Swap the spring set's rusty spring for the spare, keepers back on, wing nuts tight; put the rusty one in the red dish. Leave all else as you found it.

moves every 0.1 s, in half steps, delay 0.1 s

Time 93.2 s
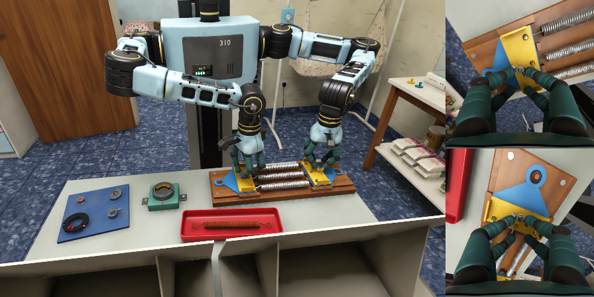C534 R516620402500600500460500592015t518485631i519515631m481515631r481485631e441548406 L572620413500600500405500532014t519515631i519485632m481485631r481515631e612558477

R496500476500660500500i500499500 L515498483500658500500i500500499
R492498477500660500500 L511498480500658500500
R486498480500660500500e494496499 L506498477500658500500
R481500483498658500500 L500498478500660500500
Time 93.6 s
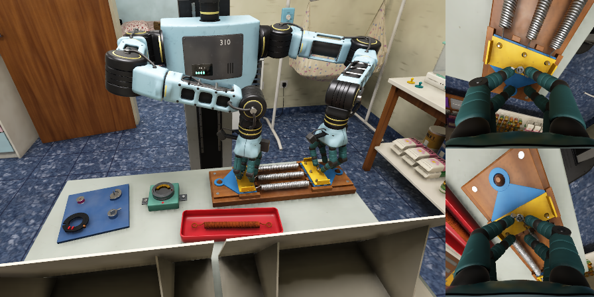C534 R515620398500600501547500588015t518484631i519516631m481515631r481485631e441548406 L575620410500600500465500594015t519516631i519484631m481485631r481515631e612557476

R477500486498658500500i500499500 L496498476500660500500
R474498490500658500500e481492497 L490498477500660500500t499499500i500501500e491496473
R473498496500658500500e477492498 L484498480500658500500
R472500503500658500500e482486499 L479498483498658500500
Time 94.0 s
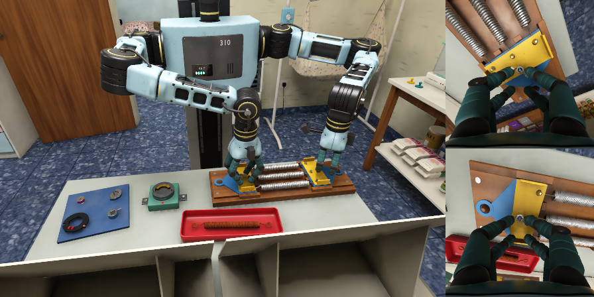C534 R513620396500600500596500529015t518484631i519515631m481515631r481485631e439547406 L574620406500600500542500591016t519516631i519484631m481485631r481515631e611557473

R475500506500660500500t501501499 L478498488498658500500t500498499
R476500512500660500500 L474498492498660500500i500502499
R478498516500660500500 L473498498500660500500e493496483
R483498521500658500500i500499500 L472498505500658500500
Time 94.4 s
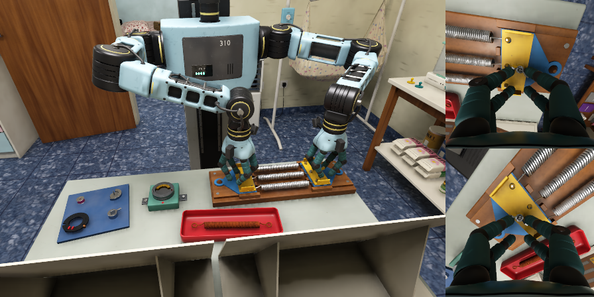C534 R508620397500600500576500435015t519484631i519515631m481515631r481485631e435545405 L571620404499600500599501513015t518515631i519484631m481485631r481515631e609557470

R488498524500658500500t500502500e494484501 L473498509500658500500
R494498525500658500500i500499500e502486502 L476498514500658500500i500502500
R498498525500652500500e502488502 L481498517500650500500
R499500520500610500500e504492501 L486498515500610500500
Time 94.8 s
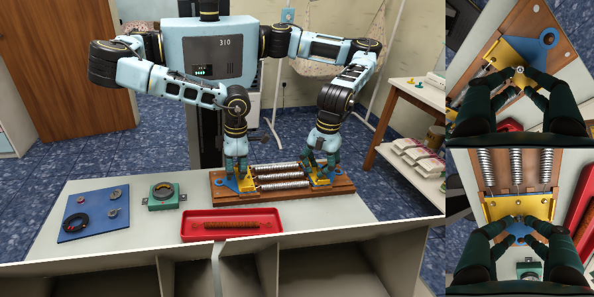C534 R507620401500600500497500400015t519484631i519515631m481515631r481485631e433543406 L567620405500600501572501431014t519515631i519485631m481485631r481515631e609556468

R500500512500562500500
hold
hold
R496498501
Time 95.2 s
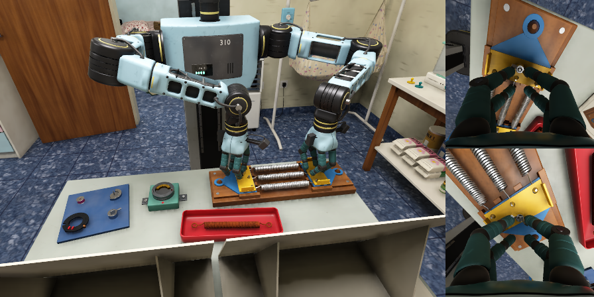C534 R507620402500600500460500408014t519485631i519515631m481515631r481485631e434541406 L566620406500600501542501409014t519515631i519485631m481485631r481515631e609556469

hold
R495496497500474500500 L500496498498474500500
R494494489500428500500 L505492491498428498500
R495490483500382500500i500499499e494506499 L510488486498384498500
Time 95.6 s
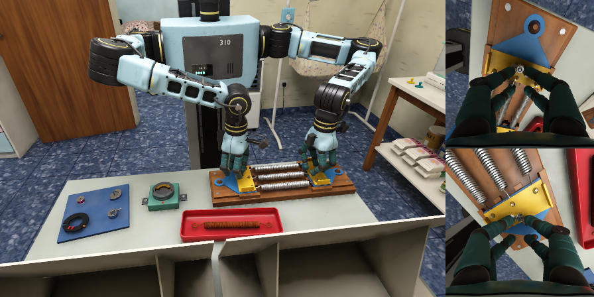C534 R507619402500600500466500406014t519485631i519515631m481515631r481485631e434541406 L566620406500600500548501412013t519515631i519486631m481485631r481515631e609556469

R498486478500356500500i500500499e496508499 L516486485500358498500i500499500
R504486477500346500500t500499500i500501500e504506499 L521486490500346500500t500501500
R509484480500342500500e506510499 L524484496500342500500
R515486483500342500500e512510500 L522486500500342500500
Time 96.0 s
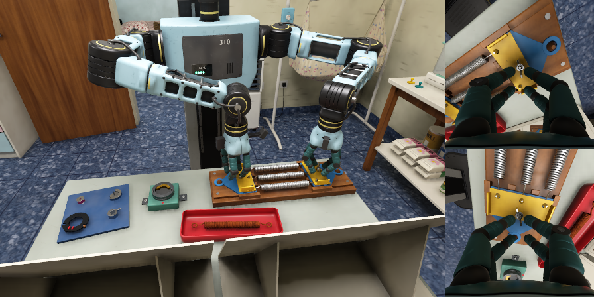C534 R507618398500600500543500409013t519486631i519515631m481515631r481485631e433542406 L569618404500600500596500471013t518514631i519485631m481485631r481515631e609556469

R518488487500340500500e520508501 L521488505500342500500
R521492490500342500500e520512501 L520492511500342500500
R521496494500342500500e520514501 L519494515500340500500
R523498502500342500500e520516501 L516496520500342500500
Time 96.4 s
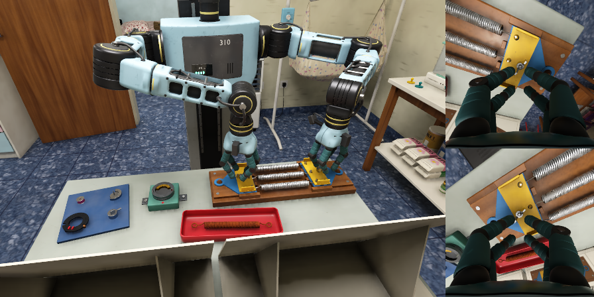C534 R510616396500600500597500477014t519485631i519515631m481515631r481485631e436544406 L573616404500600500582500557014t518515631i519485631m481485631r481515631e610556471

R521500506500340500500e523510502 L510498523500342500500
R520500513500340500500e523510502 L504500526500342500500
R517504517500340500500e521508503 L498504527500342500500
R514508520500342500500e513510502 L495508527500340500500
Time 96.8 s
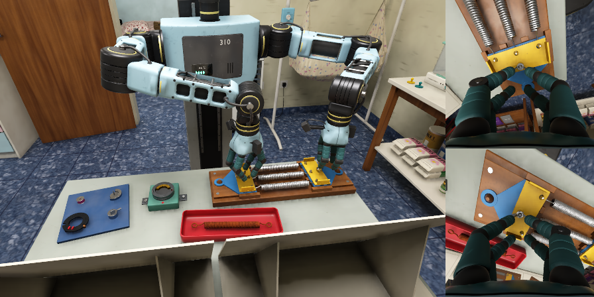C534 R514616397500600500579500562014t519485631i519515631m481515631r481485631e439546406 L575616408500600500507500600014t518515631i519485631m481485631r481515631e611556474

R508518525500342500500e508518501 L488518526500340500500
R503522518500396500500e508516501 L491520516500394500500
R498518502500490500500e502514500 L498516502500490500500
R494512489500580500500e498506500 L504510489500580500500
